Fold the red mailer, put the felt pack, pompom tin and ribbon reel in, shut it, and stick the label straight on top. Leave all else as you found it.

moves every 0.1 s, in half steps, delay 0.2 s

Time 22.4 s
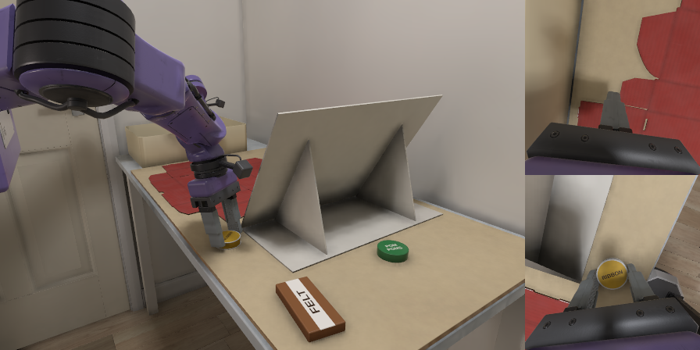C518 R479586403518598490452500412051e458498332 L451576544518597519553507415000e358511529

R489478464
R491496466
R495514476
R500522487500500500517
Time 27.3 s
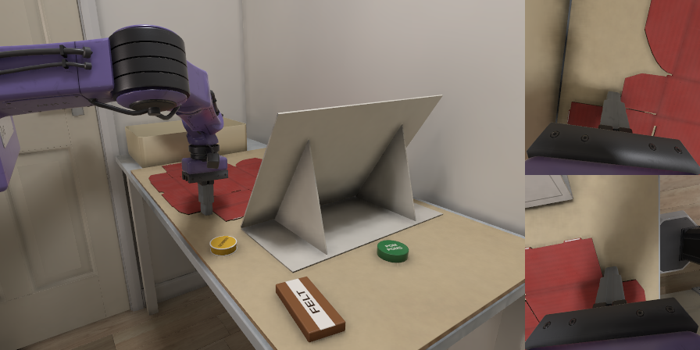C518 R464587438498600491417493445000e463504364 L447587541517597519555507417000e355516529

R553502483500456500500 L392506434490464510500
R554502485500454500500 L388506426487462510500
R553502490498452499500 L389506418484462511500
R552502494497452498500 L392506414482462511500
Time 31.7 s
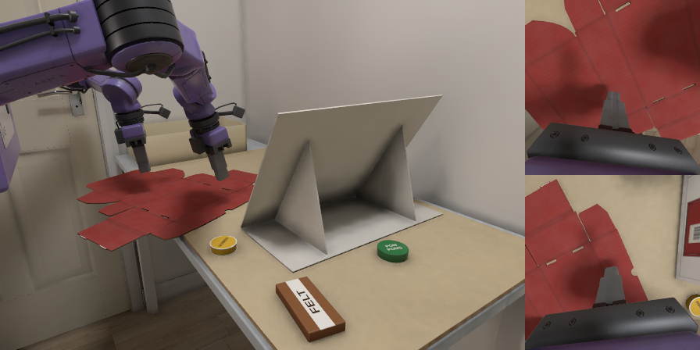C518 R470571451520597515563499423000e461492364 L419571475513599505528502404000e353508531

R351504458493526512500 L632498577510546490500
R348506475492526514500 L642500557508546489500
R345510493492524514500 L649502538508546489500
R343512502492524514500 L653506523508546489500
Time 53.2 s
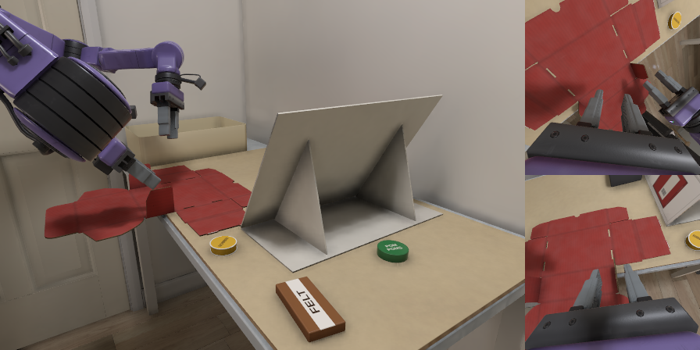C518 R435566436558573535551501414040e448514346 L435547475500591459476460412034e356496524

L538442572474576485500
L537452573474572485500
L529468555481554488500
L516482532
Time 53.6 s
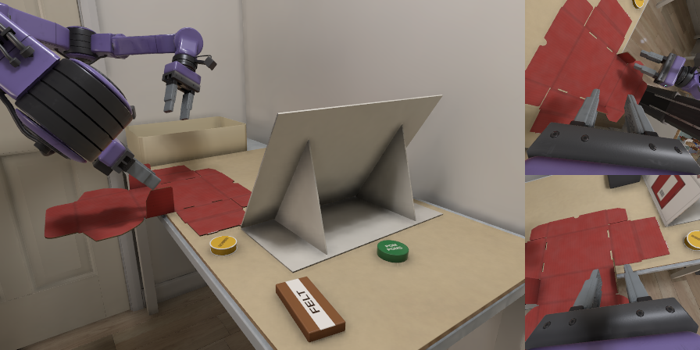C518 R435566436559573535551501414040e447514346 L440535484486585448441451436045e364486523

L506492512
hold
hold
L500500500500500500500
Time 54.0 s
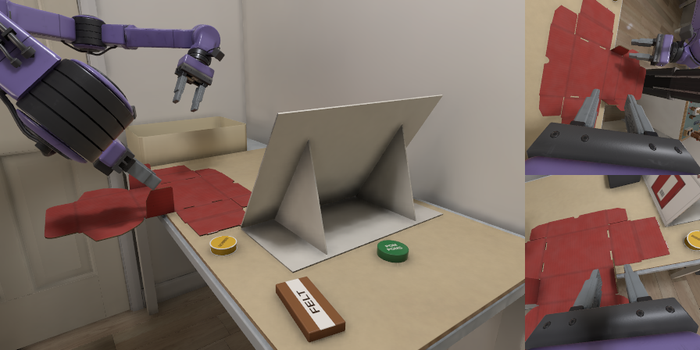C518 R435566436559573535551501414040e447515346 L443531491478581446426450456045e372481519

hold
R502510501
R505526504
R507542508
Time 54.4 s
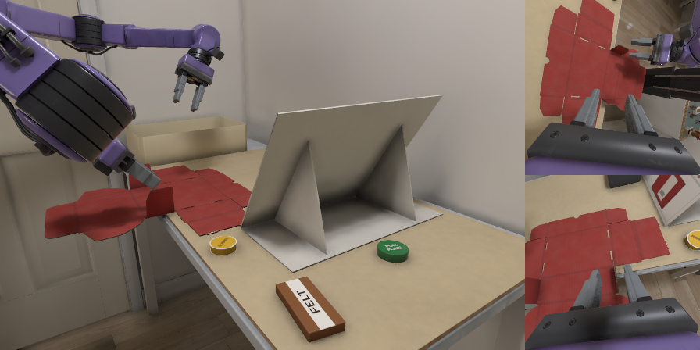C518 R435566436559573535551501414040e447514346 L443531491478581446425450456045e372481519

R510554510
R510558510
R511558508
R510548507e484518501
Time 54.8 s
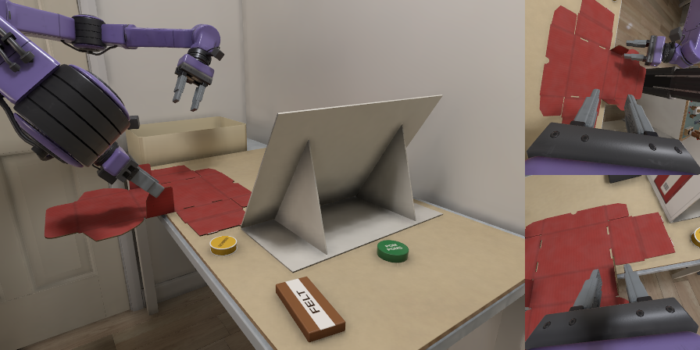C518 R436573437559573535551501414040e446516347 L443531491478581446425450456045e372481519

hold
R500514503
R500504500 L500500500
hold
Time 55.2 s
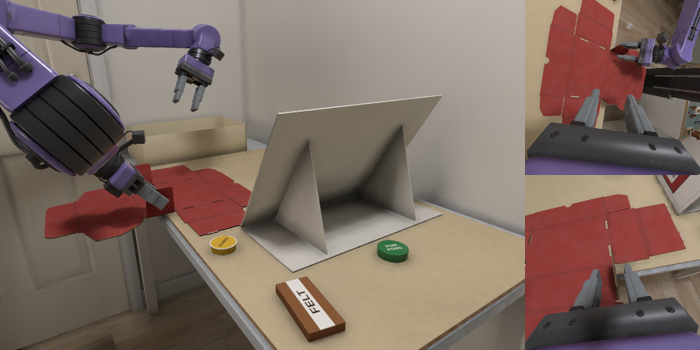C518 R438580438559573535551501414040e444519347 L443531491478581446425450456045e372481519

hold
R500500500500500500460
hold
hold
hold
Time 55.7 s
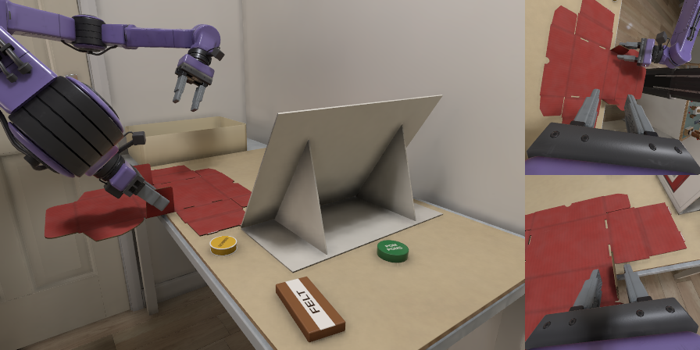C518 R437580438559573535551501414029e444519347 L443531491478581446425450456045e372481519

hold
hold
R497500498507500488500
R494500495514500475500
R489502494523500460500
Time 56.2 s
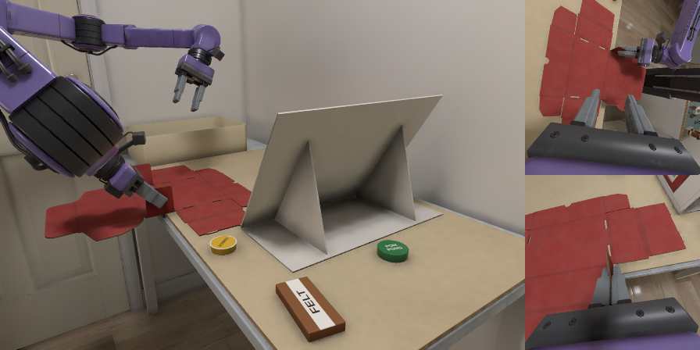C518 R438580438559573535551501414006e444519347 L443531491478581446425450456045e372481519

R486502492530500450500
R484502491533500443500
R483504490536500439500e449544514
R482504491538500436500
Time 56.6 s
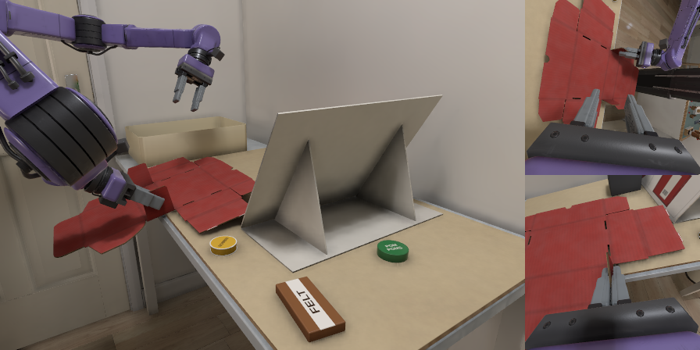C518 R436581437573554542550500413006e441522348 L443531491478581446425450456045e372481519

R482506491539498435500
R480508493538498436500
R483508492536498439500
R485510494531498446500
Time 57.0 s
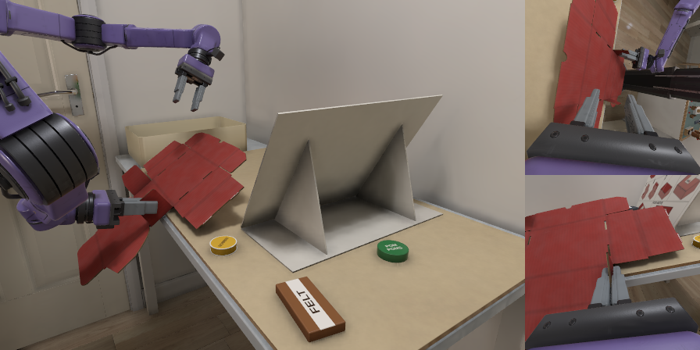C518 R434582435586511550550500413006e430531352 L443531491478581446425450456045e372481519

R488508496527498455500
R491506498517500470500
R496502499509500484500
hold
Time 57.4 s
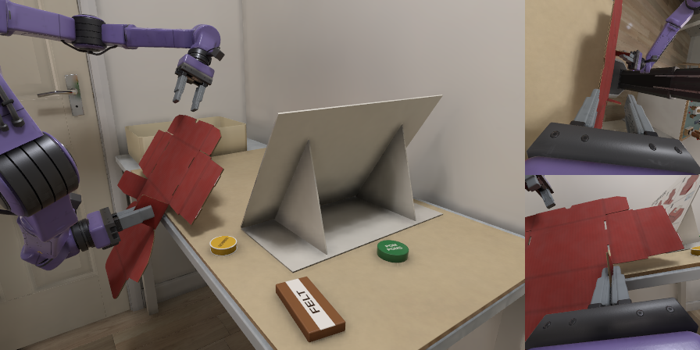C518 R432583434585482550551500414006e423535357 L443531491478581446425450456045e372481519

hold
hold
hold
L496522495499500502500
L492542487
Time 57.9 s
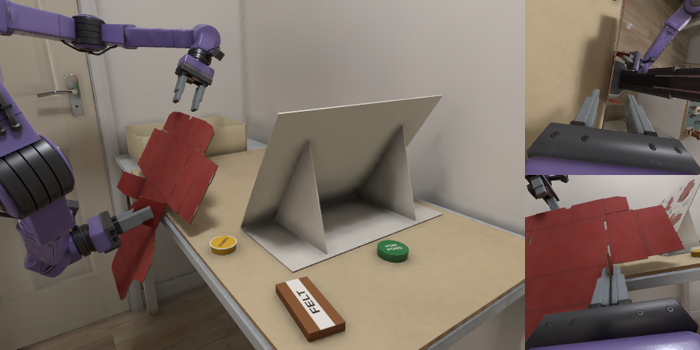C518 R431583434584477549551500414006e420537359 L443531491478581446425450456045e372481519

L487558478498500503500
L485562471
L484560465498500503500
L484556465
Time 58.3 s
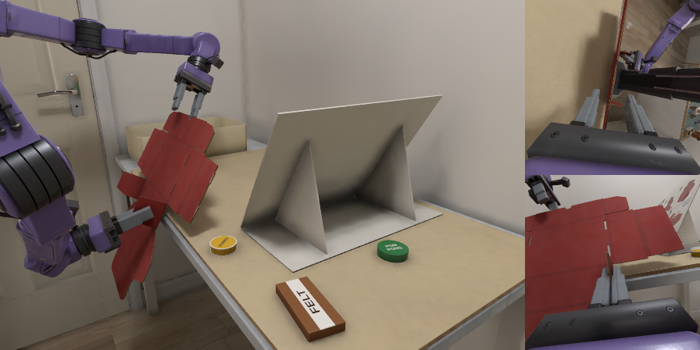C518 R431583434584478549551500414006e420537359 L442537489477580445426449456045e372483519

L488540473
hold
L498508493
hold
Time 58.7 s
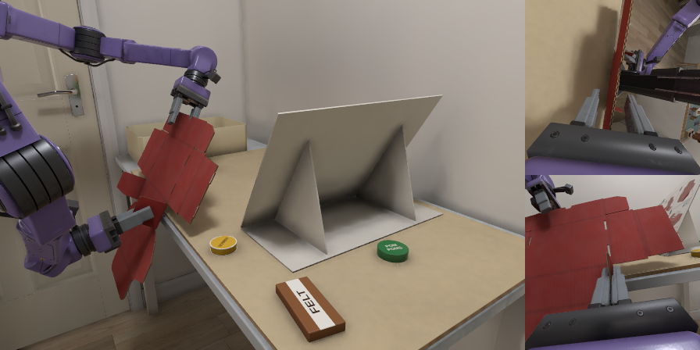C518 R431583434584478549551500414006e420537359 L440545484476579444427448457045e370488518

hold
L500500500500500500460
L500500500500500500460
L500500500500500500470
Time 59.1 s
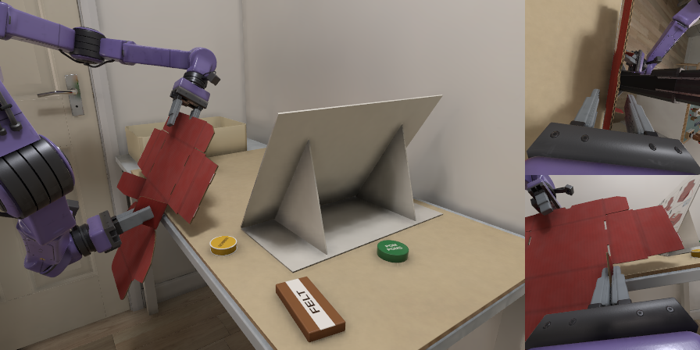C518 R431583434584478549551500414006e420537359 L440546483476579444427448457030e370489518

hold
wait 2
R511484506492500514500 L506484502508500489500
R523470512484500528500e555474467 L513468502514500478500e474494521
R537458521476500542500 L519458504520500467500e464490528
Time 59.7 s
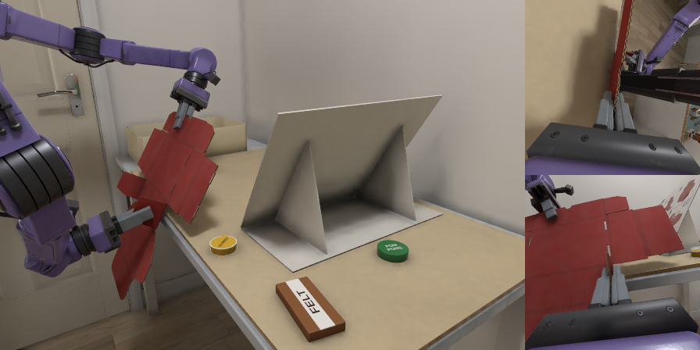C518 R431583435584479550551500414006e420536359 L440545483477580445426448457007e370489518

R545458524473500549500 L524460508521500463500e466496525
R549464527470500553500 L526470512522500461500e465494523
R553472533469500554500 L530480517522500461500e470496520
R556482535469500554500 L531494519522502461500e470500517
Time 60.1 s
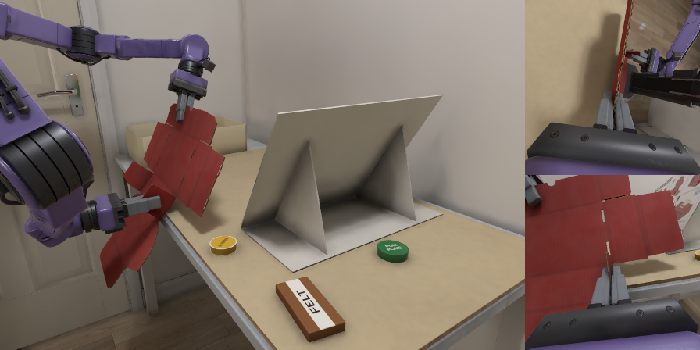C518 R437578437586503550550500414006e430531354 L443540484490588453419465452007e366488522

R559490537471500555500 L533506520523502462500e473508512
R561498539473500552500 L534516518523502462500
R564508538474500548500 L536524519525502461500
R564514538476500545500 L536532519525502461500
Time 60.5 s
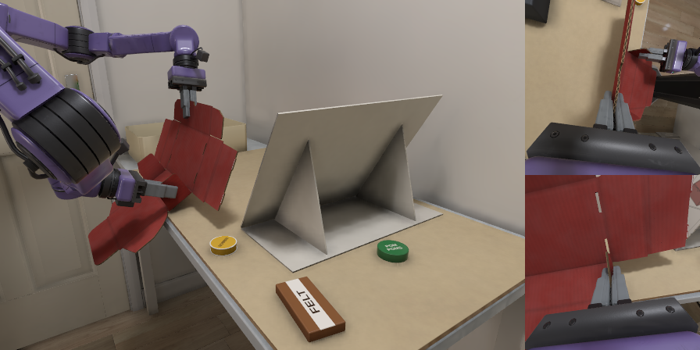C518 R446575443580538546551499414006e441522351 L448538487509593464415489449007e361488524

R562520537479500542500 L534536518525502461500
R559524535482500537500 L531540519526500462500
R551524531484500531500 L528540516526500462500
R536518522490500520500 L516532509526500462500
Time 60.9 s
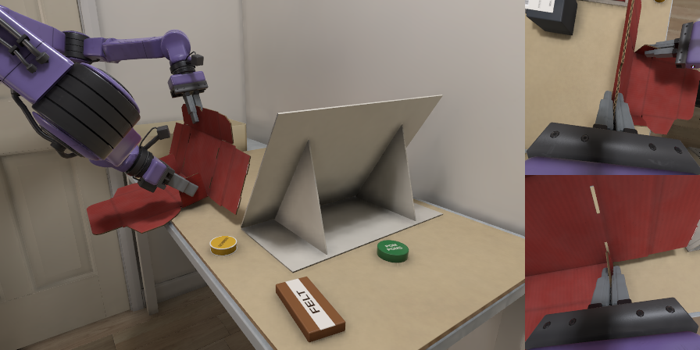C518 R456577449567563539551500414006e447516353 L453543490529592475415513449007e356491526

R520510513 L502520501525500464500
L489514494525500464500
R506504502503502500519 L484512491525500464500e448524506
L484514491525500464500e450528503
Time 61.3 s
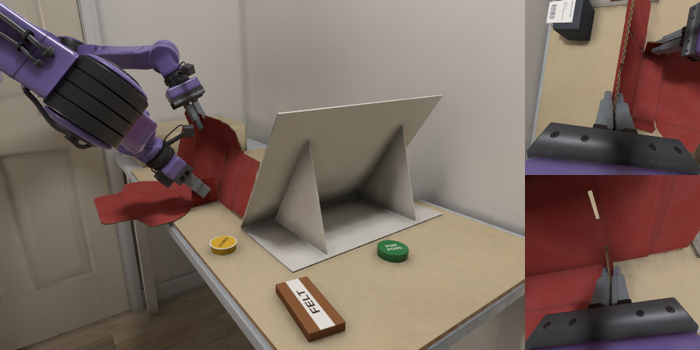C518 R461580452558574535551500414006e449513356 L455546492551585487421540453007e349495527

L486514489525500464500
L486514489525500464500
R495494496 L484512488525500464500
R473468482 L482512487525500464500
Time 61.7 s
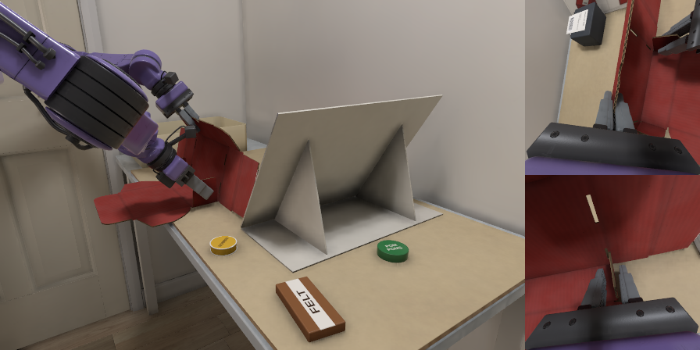C518 R462580452558573535551501414025e449514356 L453548491565576496430558458007e342498528

R450436470e511482476 L484512488525502464500
R430412457e515476471 L484512488525502464500
R425404453500498500496e517470470 L481512488525502464500
R448410456506494499500e514468458 L480514487523500462500
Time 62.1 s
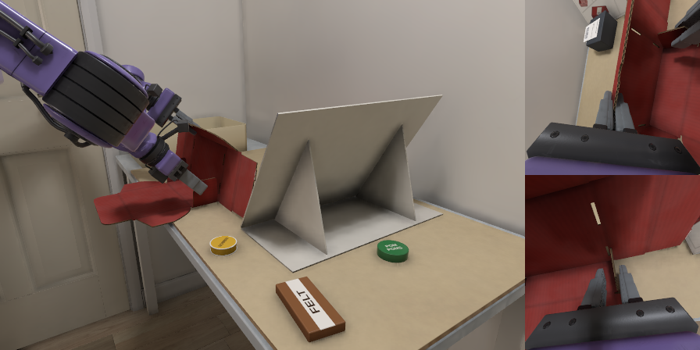C518 R457574450559573535551501414025e450512354 L451548489580560505445576467007e335503527

R476420462511488498495e510466440 L480514487523500462500
R503430467517484498500 L481514488523500462500
R513434470520482497496 L481514488522500464500e458550463
R516436472520482497500 L481514488522500464500
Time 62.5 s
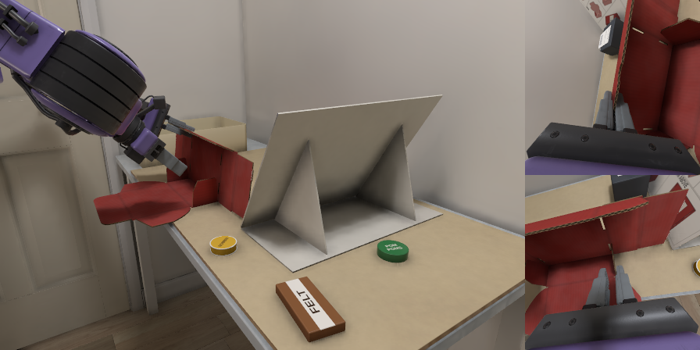C518 R449561443557571540554504416016e452508347 L448549487591541512463590477007e329509524

R518436473520482497497 L481514488521500466500
R526438479520482497500 L486514492517500475500
R537444488521480498500
R548458503521480498500
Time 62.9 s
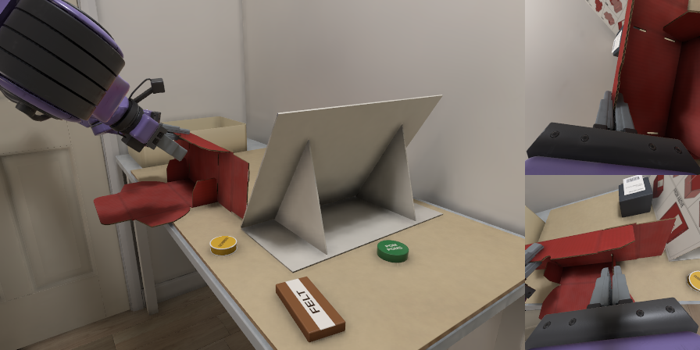C518 R452550438554566553562512422008e452501334 L445550486597520515481598488007e322516518

R557472518521480498492
R560488530521482496500
R557496533520482497500
R542500527514486498500
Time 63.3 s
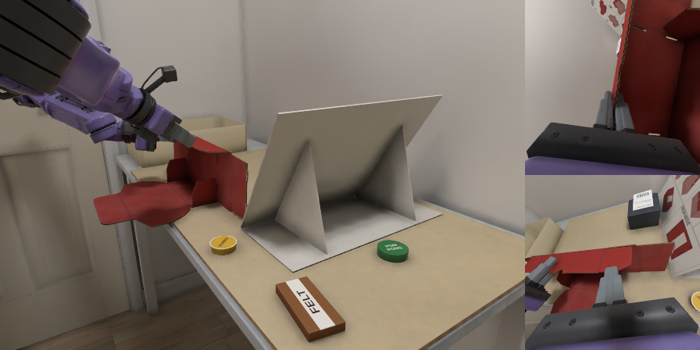C518 R459544439548558566570519431000e450494323 L445551485598516515486599491007e321518516

R524500515508492499500
hold
hold
hold
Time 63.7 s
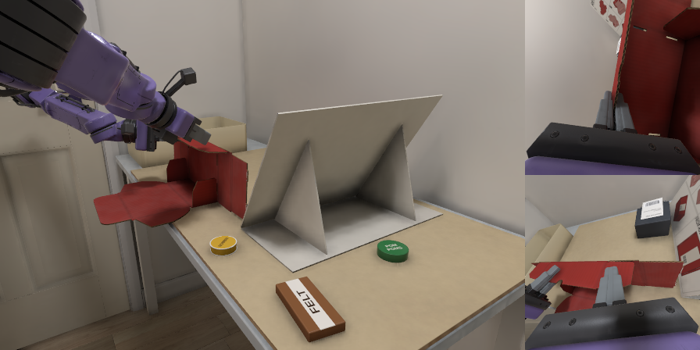C518 R465543443544553573575523438000e450493322 L445551485598516515486599491007e321518516

R502516494
R503530490499498502500
R498550489
R493560492
R484568505e490540513
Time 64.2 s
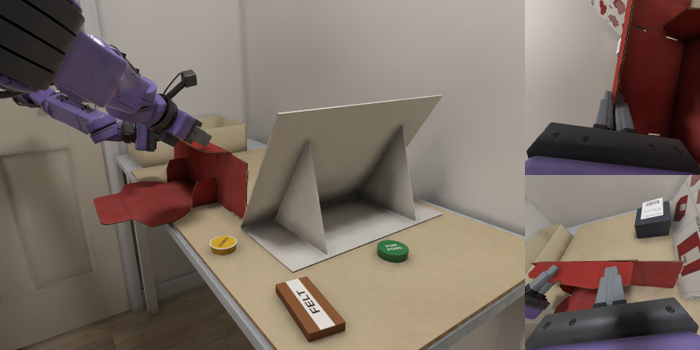C518 R466546442543552573575523439000e449494321 L445551485598516515486599491007e321518516

R477568518e492548524
R467560533e494554538
R462546547
R462530554
